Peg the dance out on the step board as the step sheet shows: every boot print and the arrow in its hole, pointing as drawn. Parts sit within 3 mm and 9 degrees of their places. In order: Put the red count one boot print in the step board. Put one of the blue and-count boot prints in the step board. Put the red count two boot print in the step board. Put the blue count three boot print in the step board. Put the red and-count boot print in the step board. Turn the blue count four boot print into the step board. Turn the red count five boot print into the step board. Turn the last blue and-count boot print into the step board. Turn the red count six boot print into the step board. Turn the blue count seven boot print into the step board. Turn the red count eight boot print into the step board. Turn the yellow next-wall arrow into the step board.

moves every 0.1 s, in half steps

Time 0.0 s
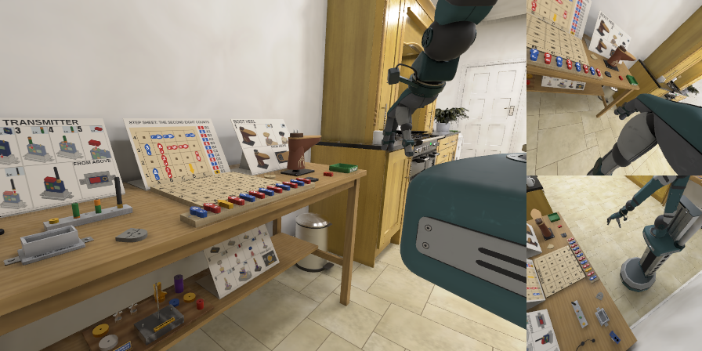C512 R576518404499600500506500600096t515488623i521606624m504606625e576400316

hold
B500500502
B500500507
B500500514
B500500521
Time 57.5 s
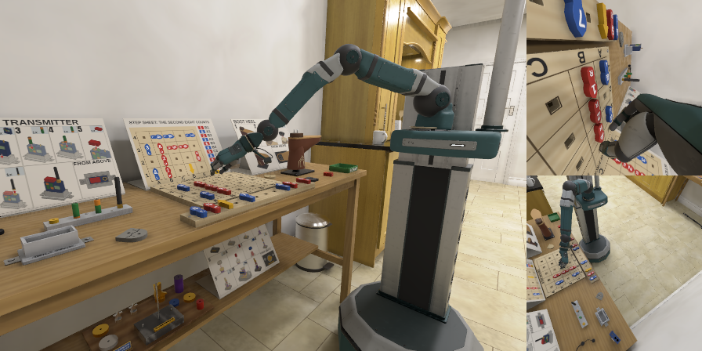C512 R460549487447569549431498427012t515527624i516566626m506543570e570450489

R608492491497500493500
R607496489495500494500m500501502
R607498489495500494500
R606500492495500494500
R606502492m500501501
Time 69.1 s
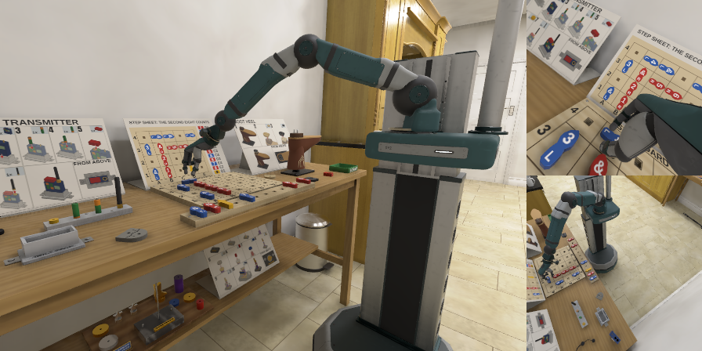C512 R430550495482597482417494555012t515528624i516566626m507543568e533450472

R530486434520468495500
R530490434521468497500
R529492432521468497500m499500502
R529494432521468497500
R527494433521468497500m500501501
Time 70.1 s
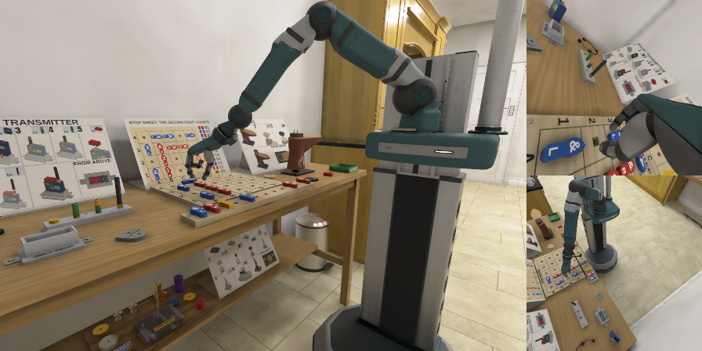C512 R446547463486598512401486496012t515527624i516567626m506543573e540434457

R530500434520468500500m500501501
R528502435520468500500
R529502437520468500500
R530502436521468502500
R531504438521468502500
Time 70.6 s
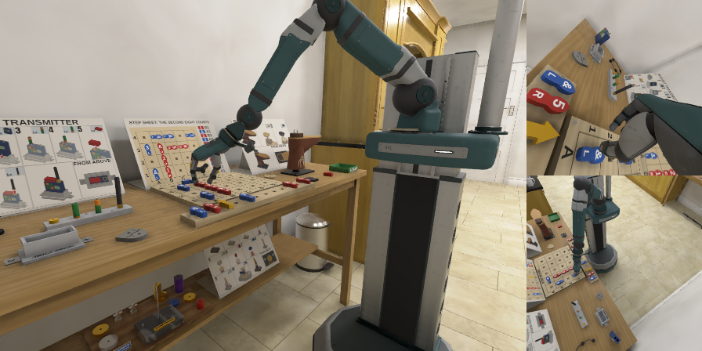C512 R454547447479595525407489465013t515527624i516567626m506543574e543429449

R531506438521468502500
R529506439519468503500
R529508437520468504500
R531510438520468504500
R532512440520468504500
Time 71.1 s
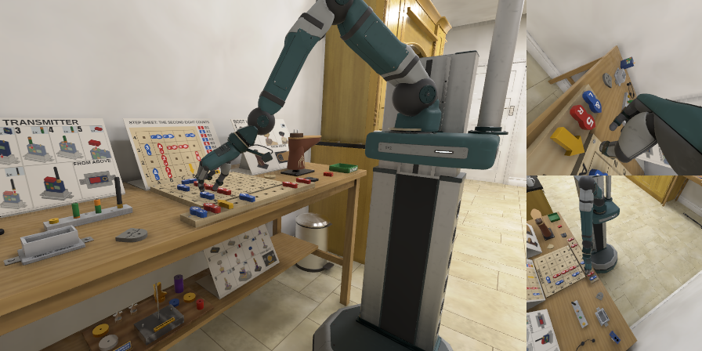C512 R461549432467588534422495438013t515527624i516567626m506543574e545428441

R527520444518470505500
R524526452515474504500
R515518469509484500500
hold
R501500497
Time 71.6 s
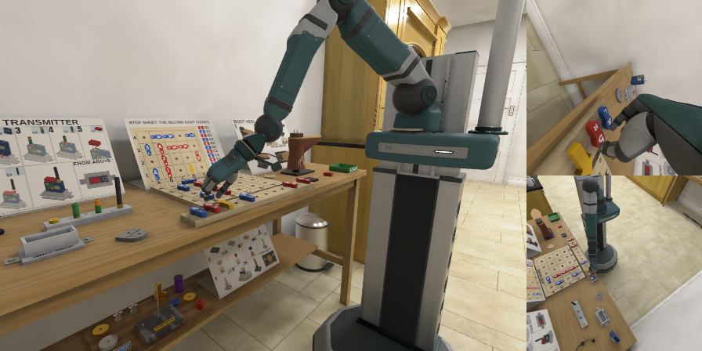C512 R465553424460584537432500427013t515527624i516567626m506543574e544429436

hold
hold
hold
R499518498499500503500
R498536496
R499538498501498502500
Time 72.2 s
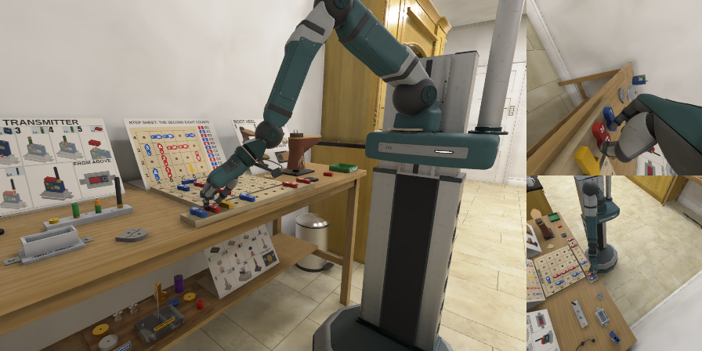C512 R464558423460584536432499427013t515527624i516567626m506543574e542432436

R500522500t500505500i500494500
R502510499
Rt500505500i500494500
R500504500t500502500i501494500
Rt500503499i500496499
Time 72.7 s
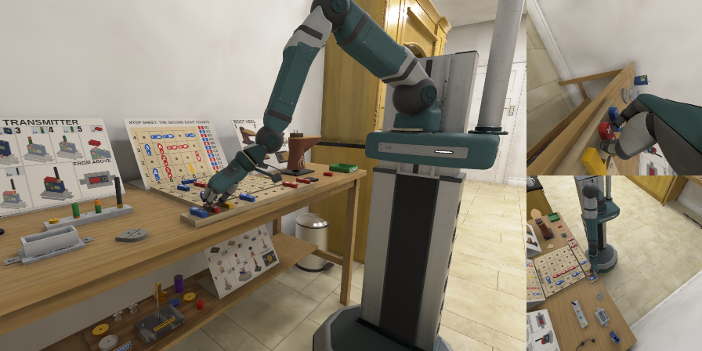C512 R464560423459583537433499426007t515531625i516561626m506544574e540434435

Rt501507498i501492497m500500498
R500500500t501511497i501490496m500500497
Rm500500497
R500494500t501512497i501490497m500500497
R500488500m500500497
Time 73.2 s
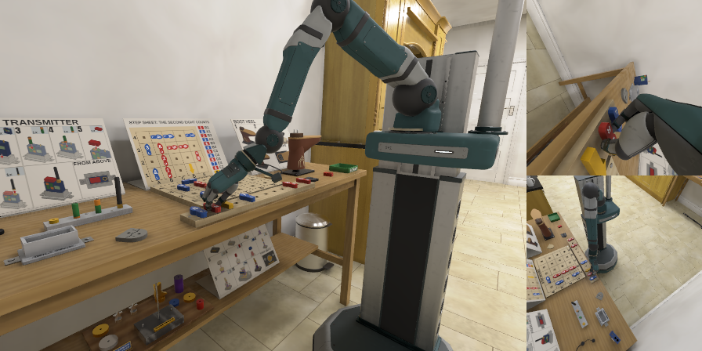C512 R464559423459583537433499426005t515532624i516560625m507544570e540434435

R500478500m500500497
R499470503499502498500
R497462519495510498500i502489497m500500497
R495460537489518496500
R491466552484526494500
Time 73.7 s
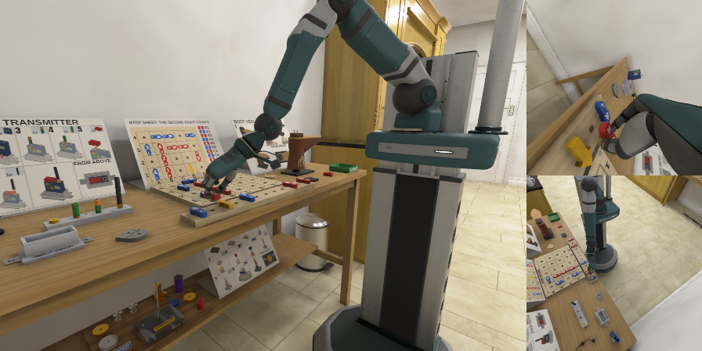C512 R464551428464586536426497432005t515532624i516560626m507544566e544428438

R489474562481532493500m500500497
R490480566480534496500
R491482568480534496500
R491486568480532496500m500501498
R489486568480532496500
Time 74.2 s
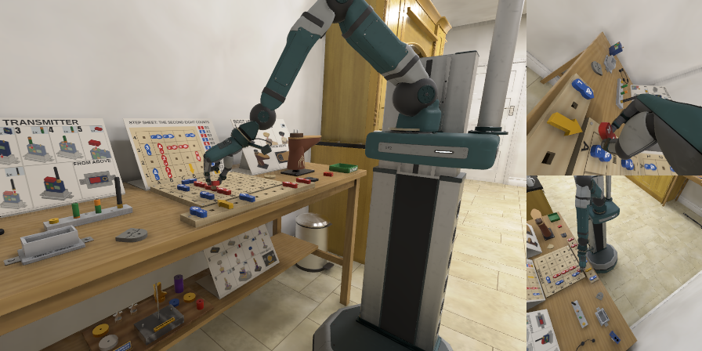C512 R462546444478593528409491459005t515532624i516560626m507545563e547425446

R490488570481534497500
R492488569481534497500
R491490568481532497500
R491492568481532497500
R492494569481534497500
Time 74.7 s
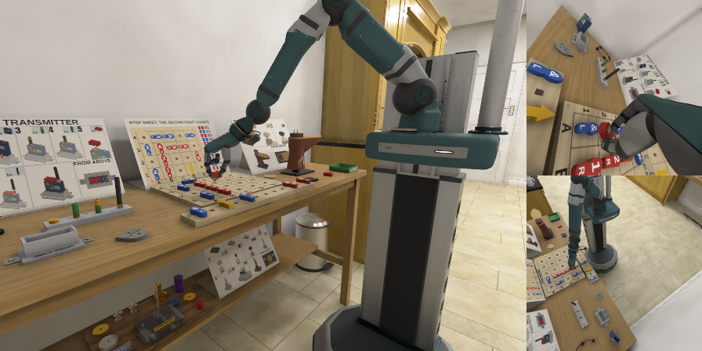C512 R460544461487598516401488489005t515532624i516560626m507545562e547424454

R493494571482534499500
R493496571482534499500
R492496569482534499500
R494496569480534500500
R494496569481534502500
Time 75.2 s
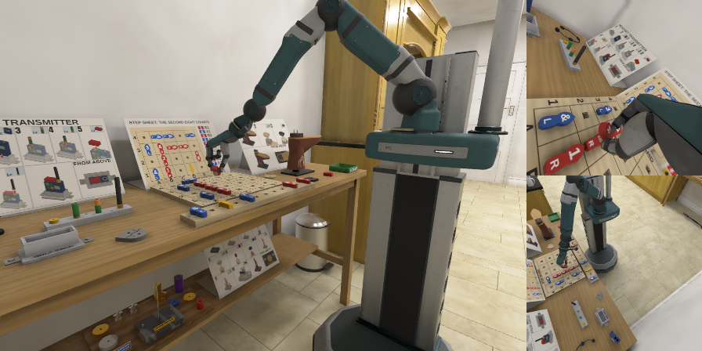C512 R458543478490599502403490522005t515532624i516560626m507545562e547426462

R494500570483532501500
R493500571483532501500
R494502570481534502500
R495504572482534504500
R495508572482534504500
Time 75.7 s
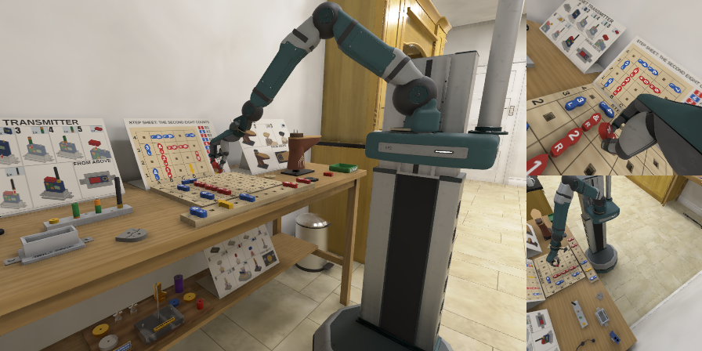C512 R456544495487598488414495551005t515532624i516560626m507545562e546429470

R494510570482532504500t502511497
R496520563484530503500
R498526554488524503500
R500520533493514503500
R500508515498506501500
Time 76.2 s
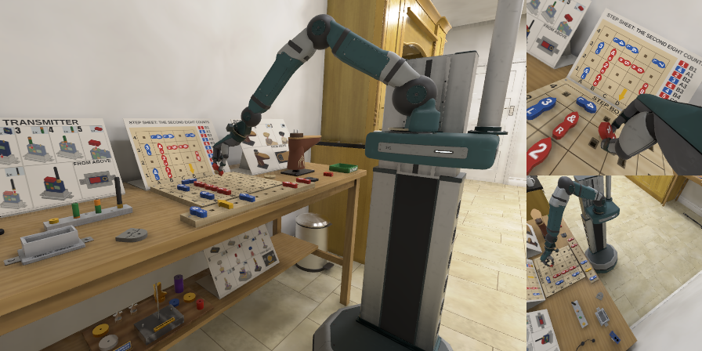C512 R455548507481596480427500568006t515532624i516560626m507545562e544435476

R502500504
hold
R500502500
R501512502501500502500
R501522502502500504500
R501524502
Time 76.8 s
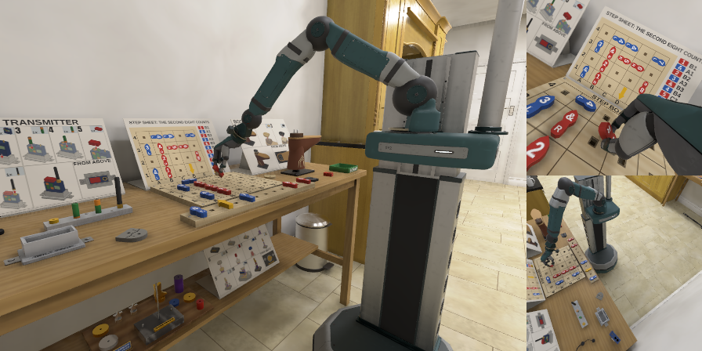C512 R455550508480596481427498568006t515532624i516560626m507545562e543436477

R500518500
R499512498
R496508495
R495506494498500501500
R495506494
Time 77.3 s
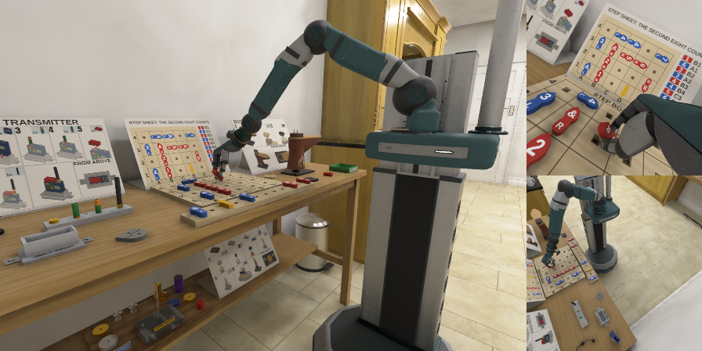C512 R454554507480596481427498568006t516532624i516560626m507545562e542439477

R495506494499500503500
R495508494
R495508494
R495508494498500501500
R495508494
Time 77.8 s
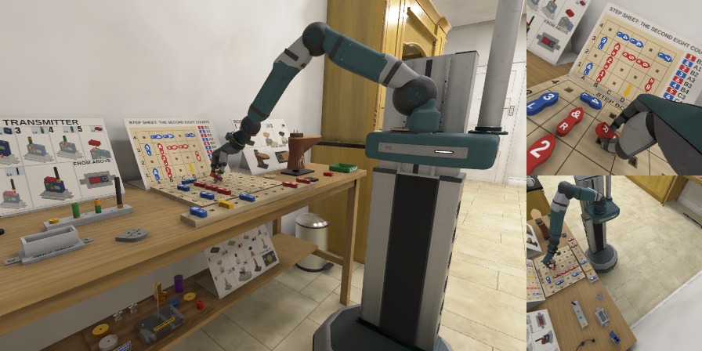C512 R453556506479596480427498568006t516532624i516560626m507545562e541440477

R496508495
R496508495
R496510495
R496510495498500501500
R496510495
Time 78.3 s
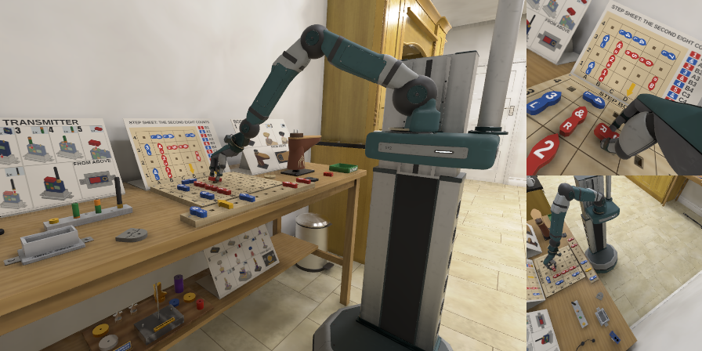C512 R452558505478595480427498568006t516532624i516560626m507545562e539442477

R496510495
R496508495
R498506496
hold
hold
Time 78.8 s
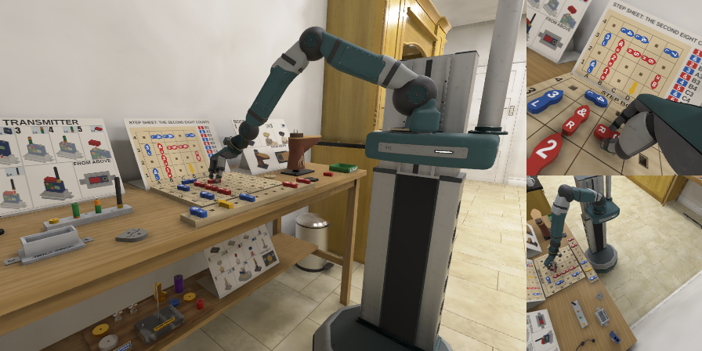C512 R451559504478595479427498568005t516532624i516560626m507545562e538443477

hold
R500500500
Rt501508498i501492498
Rt500503499i500497499
R500498500t500499500i500501500
R500494500t500497500i500503500
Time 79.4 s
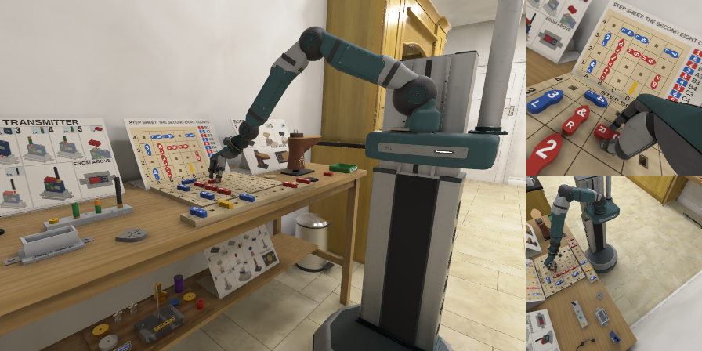C512 R451559504478595479427498568008t516531625i516562626m507545562e538443477

R499488498t500495500i500505500
R499476498t500494500i500506499m500499505
R500466496t500498500i500504499m500499504
R502464479506490499500m500499508
R503468457512480497500i499500500m500499507
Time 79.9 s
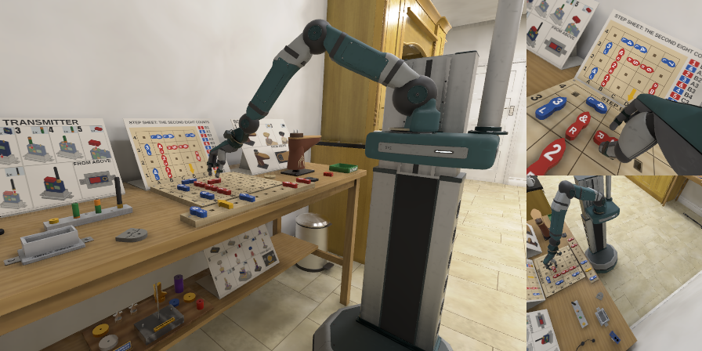C512 R451552501479596481424497565014t516526625i516567625m507544569e541439475

R502474440515472495500m500500503
R502482431516470497500m499500502
R502488427518468496500i500499500m499500502
R502490427518466496500
R502492427518466496500m500500502
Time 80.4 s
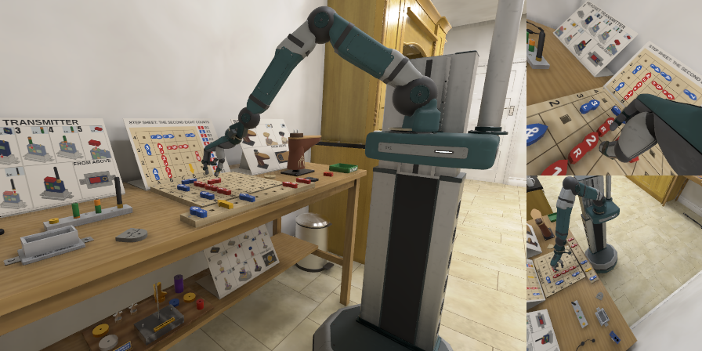C512 R452548484487599492409491540013t516527625i515567625m506543573e542433467

R502494427518466496500
R502494427519468498500
R504496426517468499500
R504496426517468499500
R505498428519466498500
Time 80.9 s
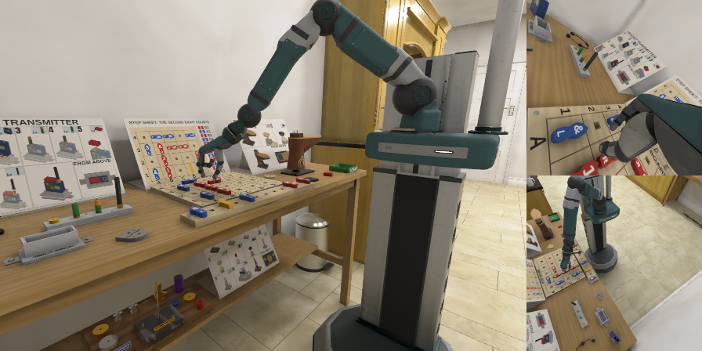C512 R453547466489599505401488509013t516527625i515567625m506543574e543430459

R505500428519466498500
R505500428518468501500
R505498428518468501500
R505500428518468501500
R505502428518466501500
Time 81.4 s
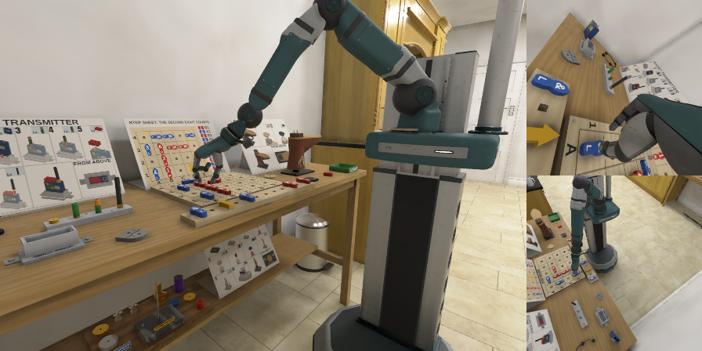C512 R454547449485597518403489477013t516527625i515567625m506543574e543429450

R505502428519466503500
R507502427519466503500
R507504429517468503500
R507506429517468503500
R507508429517468503500
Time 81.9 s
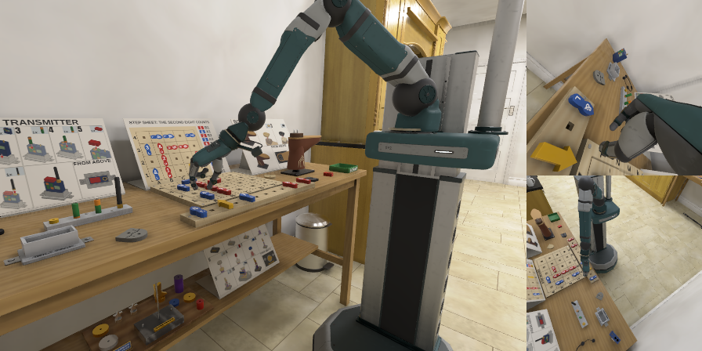C512 R456548431476593528415493448013t516527625i515567625m506543574e543429442

R507510429518468505500
R506512430518468505500
R506520436518470505500
R506526445515474504500
R504518465
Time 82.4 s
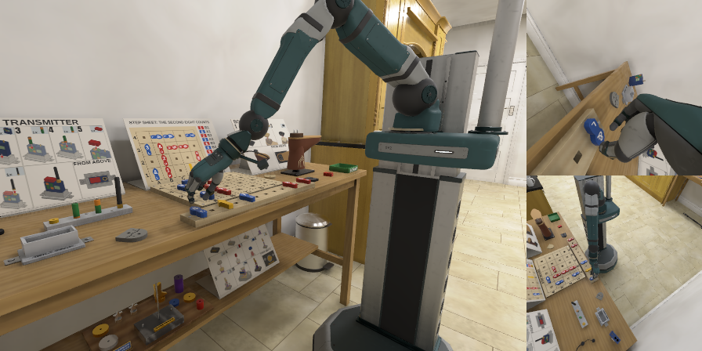C512 R457553416464587534431500427013t516527625i515567625m506543574e542432434

R502506484503494501500
hold
hold
R502520499
R500536500498502501500
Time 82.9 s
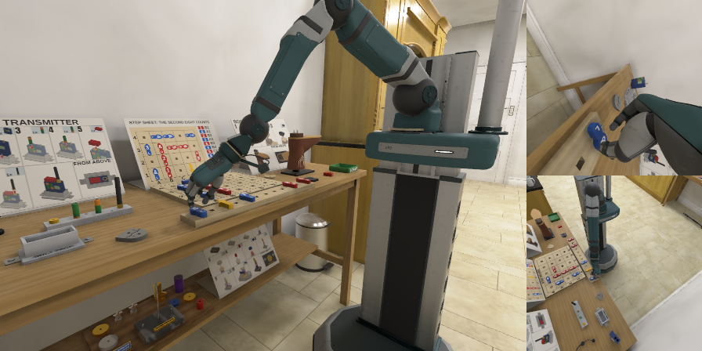C512 R457555415463587534432500427013t516527625i515567625m506543574e541434433

R500536500
R500522500t499506500i500495500
R500512500
Ri500495500
Rt500505500i500495500
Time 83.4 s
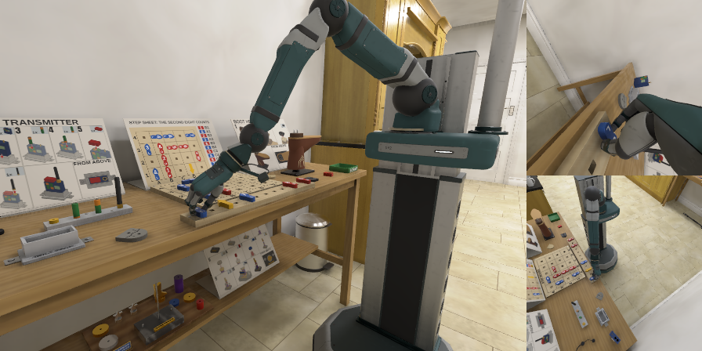C512 R457560415463587533432499427007t515531625i515562626m506543574e538438432

Rt500502499i500499499
Rt501506498i501495498m500500499
Rt501510497i501492497m500500497
Rt501511497i501490497
R502496499m500500497
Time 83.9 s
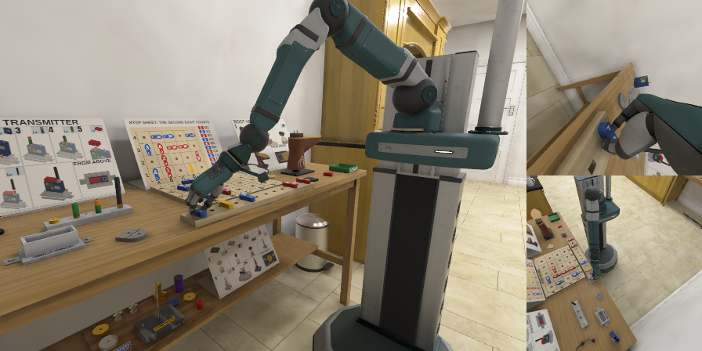C512 R457560415463587533432499427005t515533624i515561625m506543571e538438432

R502488499m500500497
R500478500m500500497
R500468504m500500497
R501464522499506498500
R502462543494514496500m500500497
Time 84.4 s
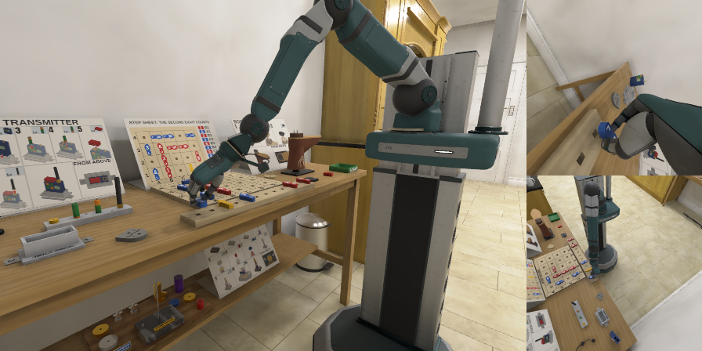C512 R457553418465587534430499429005t515533624i515561625m506544567e541433434

R502466574491524495500
R501470596489530494500m500500497
R503474608489534494500
R503478615489536494500
R504482617487536495500m500501498
